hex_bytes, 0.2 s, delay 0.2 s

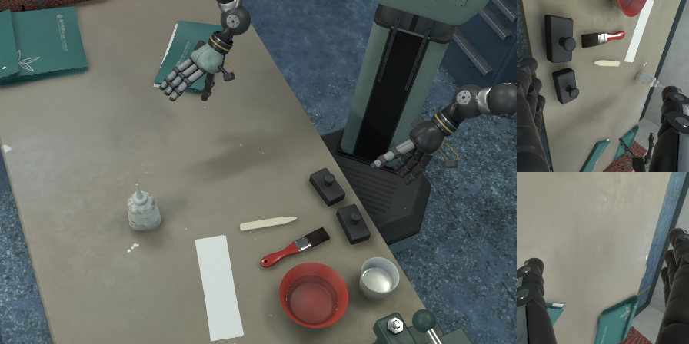R -131 1244 1068, -52 74 -42, -57 -67 -47, 126, tips 0 -76 145, 23 74 147, 0 74 147, -23 74 147. L 373 1195 808, -63 71 -32, -63 -71 -31, 126, tips 0 76 145, 23 -74 146, 0 -74 146, -23 -74 147. Camera 1425, 4 83 55, 100 -5 0

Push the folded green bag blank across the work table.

done
